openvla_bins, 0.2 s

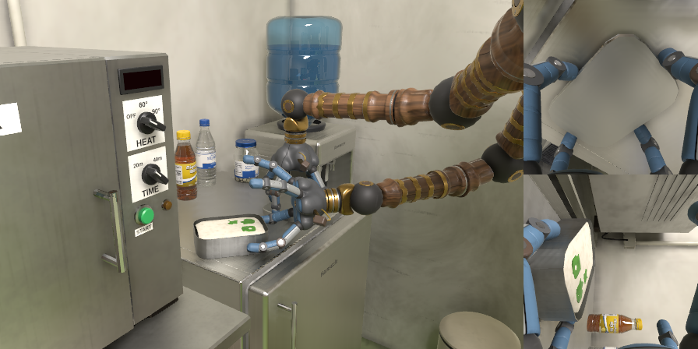R -28 76 1058, -99 7 -10, -11 -89 44, 195, tips 0 -98 178, 126 0 168, 0 126 168, -93 2 178. L 92 80 1284, 0 95 32, -58 26 -77, 169, tips 0 93 179, 70 -1 179, 0 -95 179, -69 -1 179. Camera 1352, 0 -95 -32

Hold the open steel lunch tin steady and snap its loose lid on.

128 128 128 128 128 128 248 128 128 128 128 128 128 128 128 128 128 128 128 128 128 128 128 128 128 202 128 128 128 128 128 128 128 128 128 128 128 128
